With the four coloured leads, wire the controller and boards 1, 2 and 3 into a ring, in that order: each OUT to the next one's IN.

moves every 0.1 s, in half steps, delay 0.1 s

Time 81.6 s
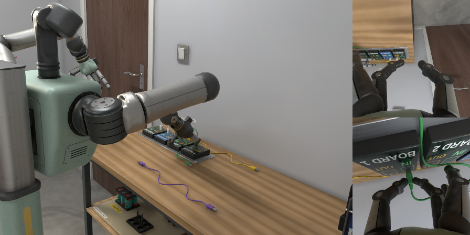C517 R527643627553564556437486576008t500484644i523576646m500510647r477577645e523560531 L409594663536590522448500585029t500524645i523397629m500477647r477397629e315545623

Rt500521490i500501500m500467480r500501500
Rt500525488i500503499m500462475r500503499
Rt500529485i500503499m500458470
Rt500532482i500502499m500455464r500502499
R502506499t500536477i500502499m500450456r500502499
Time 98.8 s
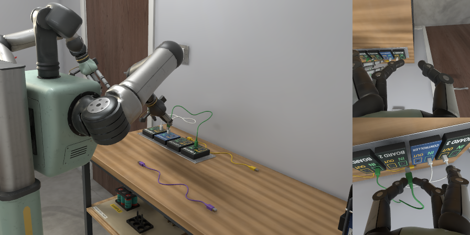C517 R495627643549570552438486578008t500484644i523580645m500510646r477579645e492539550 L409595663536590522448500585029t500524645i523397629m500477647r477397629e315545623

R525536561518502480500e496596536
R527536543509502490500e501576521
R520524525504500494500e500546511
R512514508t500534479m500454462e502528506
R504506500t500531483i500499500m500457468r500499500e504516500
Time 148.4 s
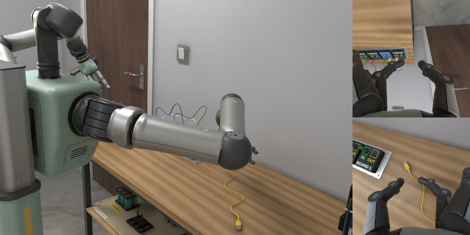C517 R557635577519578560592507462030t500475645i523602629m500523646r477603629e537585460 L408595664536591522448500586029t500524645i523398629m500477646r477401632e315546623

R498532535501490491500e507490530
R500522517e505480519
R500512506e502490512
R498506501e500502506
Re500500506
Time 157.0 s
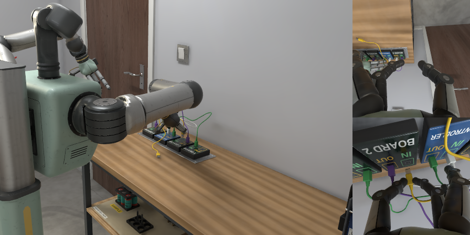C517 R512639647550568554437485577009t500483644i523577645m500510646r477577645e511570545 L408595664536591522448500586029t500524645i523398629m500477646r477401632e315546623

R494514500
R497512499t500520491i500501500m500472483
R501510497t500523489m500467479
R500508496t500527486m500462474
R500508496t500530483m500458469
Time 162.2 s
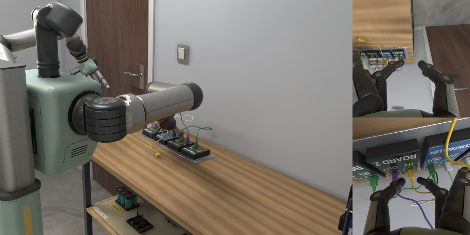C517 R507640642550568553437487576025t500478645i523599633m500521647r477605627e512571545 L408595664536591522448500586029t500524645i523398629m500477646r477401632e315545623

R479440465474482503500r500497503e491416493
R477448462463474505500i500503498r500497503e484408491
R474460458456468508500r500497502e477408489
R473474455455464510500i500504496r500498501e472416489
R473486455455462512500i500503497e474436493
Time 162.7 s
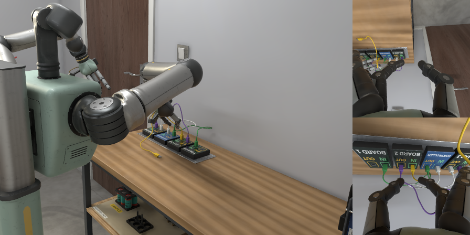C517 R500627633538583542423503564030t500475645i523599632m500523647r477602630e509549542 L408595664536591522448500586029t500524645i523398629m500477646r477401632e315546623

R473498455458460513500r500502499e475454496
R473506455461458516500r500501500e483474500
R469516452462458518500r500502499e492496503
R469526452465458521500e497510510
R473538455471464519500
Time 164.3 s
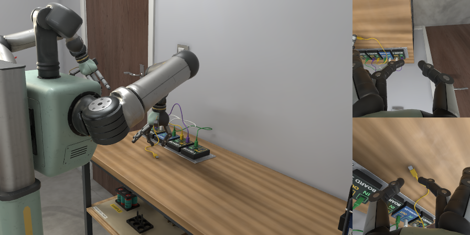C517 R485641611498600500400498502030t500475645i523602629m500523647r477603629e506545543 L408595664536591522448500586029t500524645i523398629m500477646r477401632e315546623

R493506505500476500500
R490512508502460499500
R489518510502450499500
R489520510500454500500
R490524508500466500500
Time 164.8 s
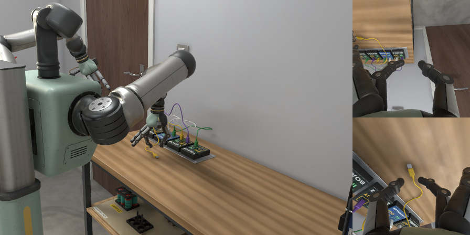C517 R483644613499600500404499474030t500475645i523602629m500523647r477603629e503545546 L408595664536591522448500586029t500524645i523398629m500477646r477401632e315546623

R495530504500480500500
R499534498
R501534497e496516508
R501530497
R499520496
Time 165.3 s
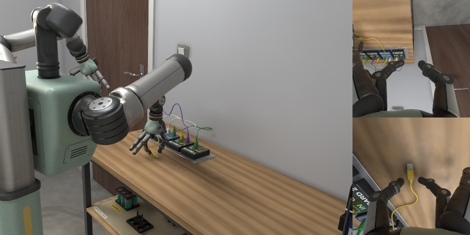C517 R482653614499600499409499458030t500475645i523602629m500523647r477603629e501549549 L408595664536591522448500586029t500524645i523398629m500477646r477401632e315546623

R499512496
R499510496
hold
hold
R500502494499502503500
R501498491t500500501m500499500
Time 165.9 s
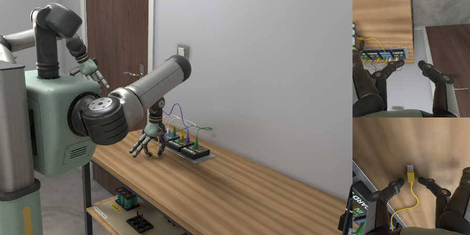C517 R482655615500600500409500458029t500476644i523602629m500523646r477603629e501550549 L408595664536590522448500586029t500524645i523398629m500477646r477401632e315546623

R503500490t500504500m500495500
R503506490500502500500
Rt500505500m500495500
R499506492m500495500
Rt500504500m500495500
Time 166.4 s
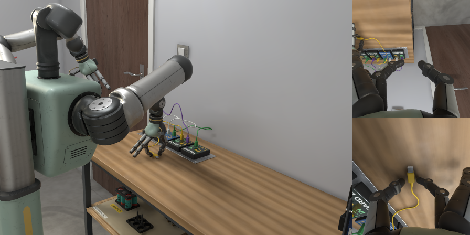C517 R482655614500600500409500459023t500478645i523602629m500518646r477603629e502550549 L408595664536590522448500586029t500524645i523398629m500477646r477401632e315546623

Rt500504500m500495500
Rt500504500m500495500
Rt500504500m500495500
Rt500505500m500495500
Rm500495500
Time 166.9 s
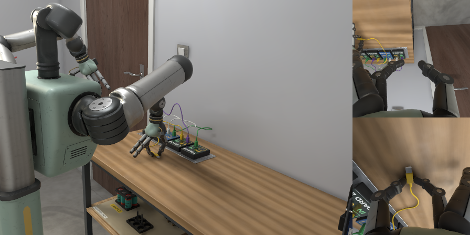C517 R482655614500600500409500460014t500480645i523602629m500512647r477603629e502550548 L408595664536591522448500586029t500524645i523398629m500477646r477401632e315546623

Rt500501499m500498499
Rt500515494i500497502m500478488r500498502
R498500494t500529485i500494505m500461472r500495504
R498492494499502503500t500538477i500494505m500452458r500492506
R495482498499512503500i500494505r500493506
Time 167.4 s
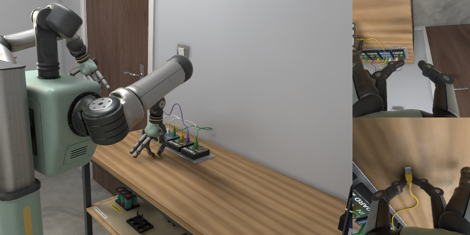C517 R482655614499600500409499460008t500482644i523599632m500508645r477600632e502550548 L408595664536591522448500586029t500524645i523398629m500477646r477401632e315546623

R492474503500526500500t500535478i500494505r500494505
R486478507500542500500i500493505r500493505
R481486511500558500500t500534479i500493504
R478490515500568500500i500493504r500496503
R476490515500574500500i500493504r500495503
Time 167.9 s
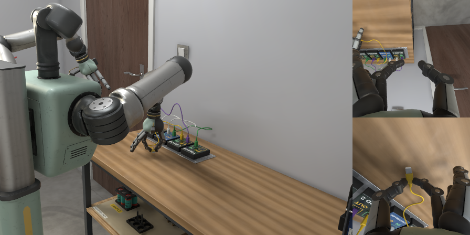C517 R478650616499600500400499496008t500484643i523589639m500509645r477590639e501550549 L408595664536591522448500586029t500524645i523398629m500477646r477401632e315546623

R474494516500578500500i500493504r500495503
R474496516500576500500i500493504r500498501e479516518
R472500517500576500500i500493503r500498501e468506523
R473502519499578498500r500498501e467506521
R470504517499578498500e465510521
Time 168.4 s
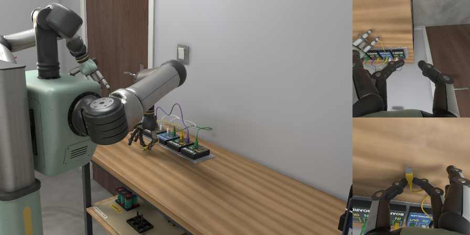C517 R471650621499600501422499563008t500484643i523579644m500509645r477586642e497555553 L408595664536591522448500586029t500524645i523398629m500477646r477401632e315546623

R470506517502574499500e467510521
R478508515502560499500r500497501
R486510509500546500500
R496514500500528500500
R504516494502512499500r500497501
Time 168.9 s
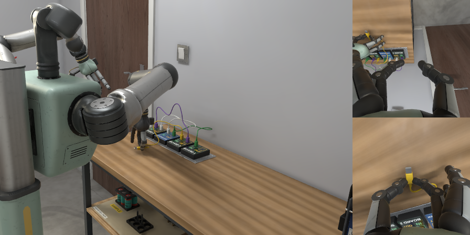C517 R465652626500600501468499595008t500484643i523578645m500509645r477581644e490558558 L408595664536591522448500586029t500524645i523398629m500477646r477401632e315546623

R506514493
R504508494t500527486m500460472
R502502495t500510496m500484493r500501500
R500500496500500500500t500499500m500499500r500502499
Rm500500499
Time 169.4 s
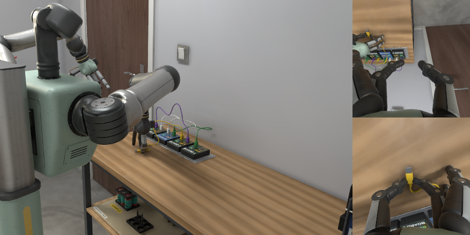C517 R466655625500600501471499596009t500483644i523577645m500509646r477580644e491560558 L408595664536591522448500586029t500524645i523398629m500477646r477401632e315546623

Rm500500499
Rt500500499m500500499
Rt500498500i500502499m500502500r500502499
Rt500492500i500509495m500509500r500508496
Rt500489501i500514493m500514500r500514491
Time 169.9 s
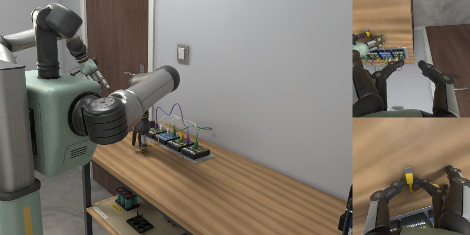C517 R466655625500600501471499596014t500481644i523578644m500512646r477582643e491560558 L408595664536591522448500586029t500524645i523398629m500477646r477401632e315546623

Rt500488501i500518490m500515500r500516490
Rt500489501i500513492m500507501r500512492
Rt500491501i500511492m500501501r500509494
R501500497i500507494r500505496
Rt500501501
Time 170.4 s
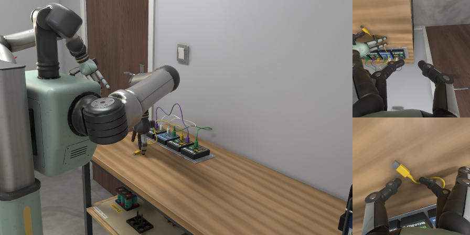C517 R466655625500600501471499596039t500468645i523599633m500525646r477600631e491560558 L408595664536591522448500586029t500524645i523398629m500477646r477401632e315546623

Rt500504500r500502498
hold
Rt500505500
Rt500505500
Rt500505500
Rt500505499m500492498
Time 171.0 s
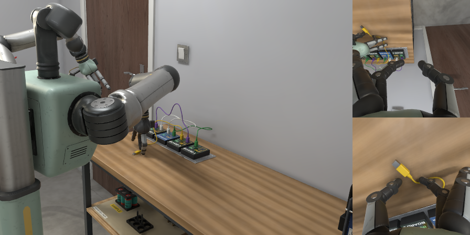C517 R466655625500600501471499596035t500471645i523600632m500524647r477602629e491560558 L408595664536591522448500586029t500524645i523398629m500477646r477401632e315546623

Rt500519494i500500499m500471488r500496504
Rt500530487i500497503m500456475r500494505
Rt500500501i500504496m500507502r500501499
Ri500504496
Ri500505495
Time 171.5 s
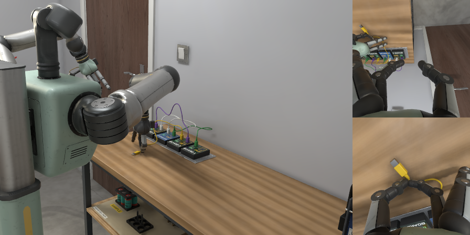C517 R466655625500600501471499596001t500485642i523599632m500504640r477600632e491561558 L408595665536591522448500586029t500524645i523398629m500477646r477401632e315546623

Rt500493502m500517505
Rm500514504
Ri500501500m500514504
Rm500513504
Rm500513504
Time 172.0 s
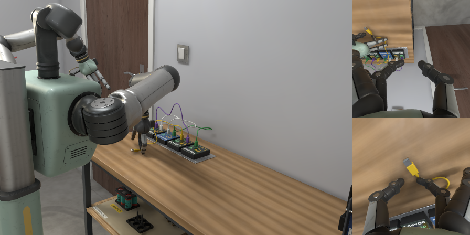C517 R466655625500600501471499596026t500476645i523603628m500519645r477603629e491560558 L408595664536590522448500586029t500524645i523398629m500477646r477401632e315546623

Rm500513504
R499502498m500513503
R499492498m500513503
R499480498m500513503e493480498
R499462498m500508502e487464499
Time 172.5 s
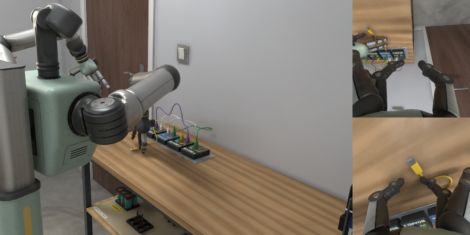C517 R466653625500600502471499596036t500475645i523603629m500529648r477603629e492560557 L408595664536591522448500586029t500524645i523398629m500477646r477401632e315546623

R500448496m500497499e490460495
R500452496m500491498
R500464496m500490498
R501482497
hold
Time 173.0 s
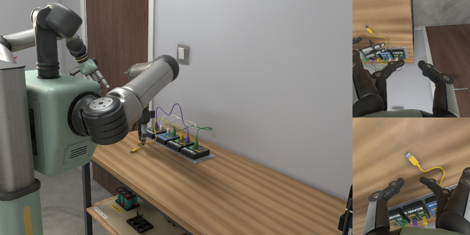C517 R466643625500600502471498596032t500475645i523603629m500525647r477603629e490551556 L408595664536590522448500585029t500524645i523398629m500477646r477401632e315546623

hold
hold
hold
R501492497500500504500
R501484497497500510500
R502478499496502518500e501492497
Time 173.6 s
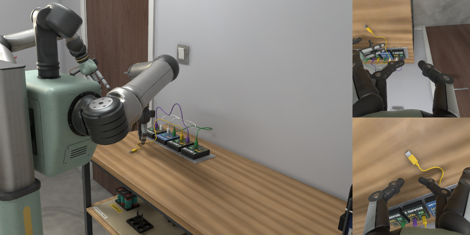C517 R466642625499600501471499596030t500475645i523603629m500523647r477603629e491551556 L408595664536591522448500586029t500524645i523398629m500477646r477401632e315546623

R503476503493502528500e503494497
R505480502489502538500e501512504
R503490503486502543500
R504500505486500543500
R501508504487500541500
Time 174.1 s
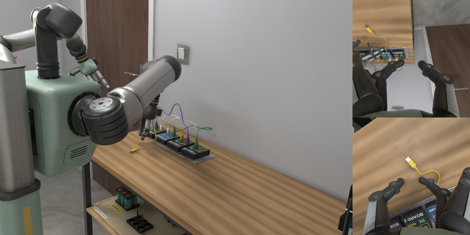C517 R467637626471595493473499596030t500475645i523603629m500523647r477603629e492552555 L408595664536590522448500586029t500524645i523398629m500477646r477401632e315546623

R501512502490502536500
R501516502493502528500
R500514500496502518500
R500512496497500510500
R500506496
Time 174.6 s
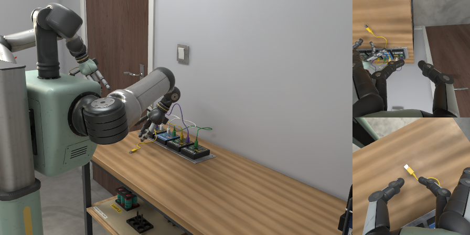C517 R467641628444582486474498597030t500475645i523603629m500523647r477603629e487563560 L408595664536591522448500586029t500524645i523398629m500477646r477401632e315546623

hold
hold
hold
R489508493500496500500
R478518491500488500500
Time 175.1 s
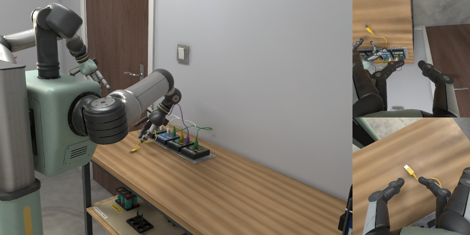C517 R466642627443581485473499596030t500475645i523603629m500523647r477603629e486564561 L408595664536591522448500586029t500524645i523398629m500477646r477401632e315546623

R467530491500482500500
R465534492500482500500e473518512
R476536492500488500500e486518507
R489534493502494499500e492520503
R496530495
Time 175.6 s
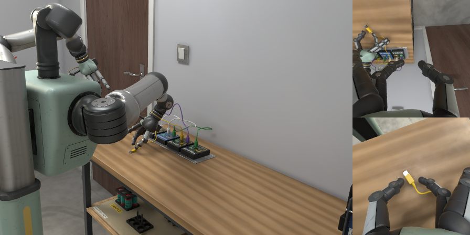C517 R459651626446581477461499592030t500475645i523603629m500523647r477603629e481568563 L408595665536590522448500585029t500524645i523398629m500477646r477401632e315546623

R499524496
R500516496
R500512496
hold
hold
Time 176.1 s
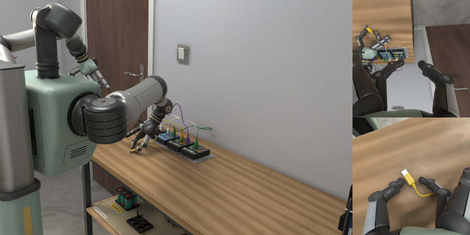C517 R459655626446581478460499592030t500476644i523603629m500524647r477603629e480571564 L408595664536590522448500586029t500524645i523398629m500477646r477401632e315546623

Rt500499501
Rm500499500
Rt500500501m500498500
Rt500504501m500495500
R499510496
Rm500494500
Rt500505500m500495500
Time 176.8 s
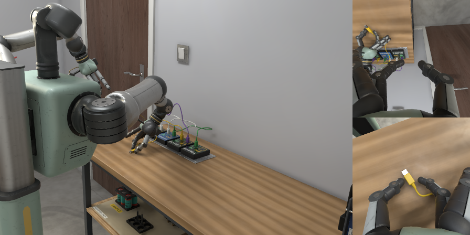C517 R459655626446581477460499592027t500477645i523603629m500521647r477603629e480571564 L408595664536590522448500586029t500524645i523398629m500477646r477401632e315546623

R499510498503500501500t500505500m500495500
Rm500495500
Rt500505500m500494500
R497510499t500506500m500494500
Rm500494500
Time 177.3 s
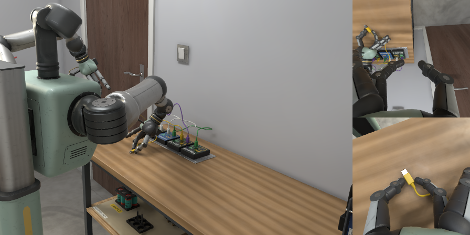C517 R459655626446581477461500592018t500478645i523603629m500514647r477603629e480571564 L408595664536590522448500586029t500524645i523398629m500477646r477401632e315546623

Rm500494500
Rt500502499m500498499
Rt500517493i500498502m500478488r500497503
Rt500530485i500495504m500461471r500494505
Rt500541476i500494505m500453458
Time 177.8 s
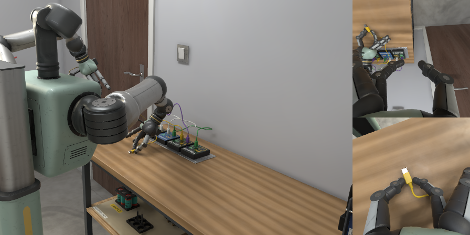C517 R459655626446581477460500592012t500478645i523603629m500508646r477603629e480571564 L408595664536590522448500586029t500524645i523398629m500477646r477401632e315546623

R497504499i500494505m500456461r500494505
R497496499t500538477i500494505m500456462r500494505
R499478498i500494505r500494505
R505458496504500499500t500536479i500493505m500458465r500494505
R516438492508500493500t500531484i500493505m500463473r500493505
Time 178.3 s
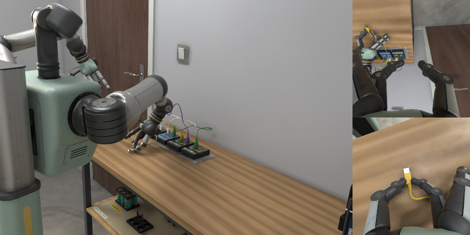C517 R459653626446581477460499592008t500481644i523594636m500506645r477595636e481569563 L408595665536591522448500585029t500524645i523398629m500477646r477401632e315546623

R526426488514500486500t500525489i500493505m500469481r500492505
R541426485524500478500t500520492m500477487r500494504
R556434479531498469500t500518493i500498501m500478488r500498501
R568444477535498462500i500501499r500499500e577424427
R573456477539498456500m500476487r500501499
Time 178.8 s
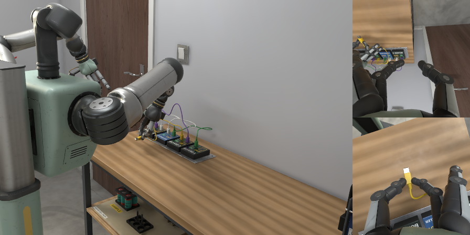C517 R468636624460592492459490591009t500481644i523586642m500507645r477586642e497551552 L408595664536591522448500586029t500524645i523398629m500477646r477401632e315546623

R571468480539498456500i500499500r500499500
R572476482536498455500i500497501r500497502
R578484482536498453500i500496502m500477487r500496502
R583490482536498453500t500521491i500496502m500474485r500496502e524468449
R587496483535500451500t500520492i500495502m500475486r500498501e516474458
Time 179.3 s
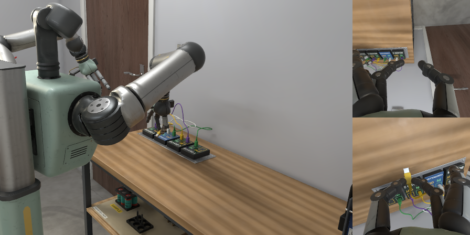C517 R489628620501597526451478584009t500480644i523584642m500507645r477584643e511536533 L408595664536591522448500586029t500524645i523398629m500477646r477401632e315546623

R588500484533500450500t500521491m500474485r500498501e513488472
R593508487533500450500i500496502e513500484
R595516492529500453500t500524489m500469481e524526491
R591526498524500461500t500528486m500465475e537554495
R587534504519502470500t500531484m500461471e544572492
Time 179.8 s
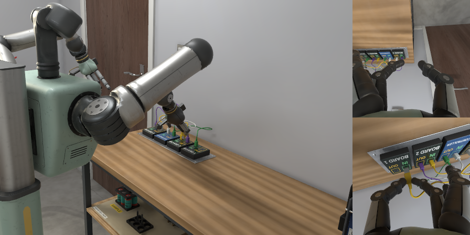C517 R515629617541575552441479578009t500481644i523579645m500507645r477581644e516535525 L408595664536590522448500586029t500524645i523398629m500477646r477401632e315546623

R572532510512502481500t500534480m500457465e539570490
R557530509507500489500t500536478m500454460e534564488
R534522506504500494500t500534480i500499500m500456463r500499500e522544490
R518514502t500529485i500497501m500461472r500497501
R505504502t500524489i500495502m500467479r500495502
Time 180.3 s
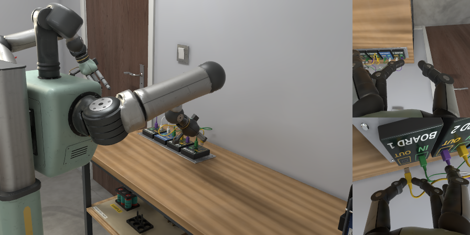C517 R533637619554562558438482576008t500482644i523578645m500507645r477580645e526551522 L408595664536591522448500586029t500524645i523398629m500477646r477401632e315546623

Rt500518492m500475486r500495502
Rt500517493i500499500m500476487
Ri500502499r500499500
R499500496
R499508498499500498500i500503499r500502499
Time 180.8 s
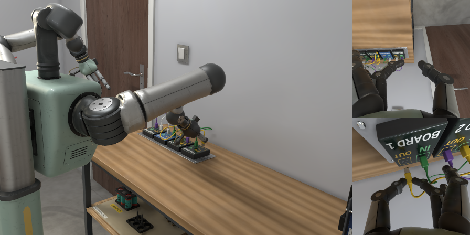C517 R534638620554561558438482576009t500481644i523574647m500508646r477575647e526552522 L408595664536591522448500586029t500524645i523398629m500477646r477401632e315546623

R497514499497500497500
R497516499
R499512498
R501512497
R501510497
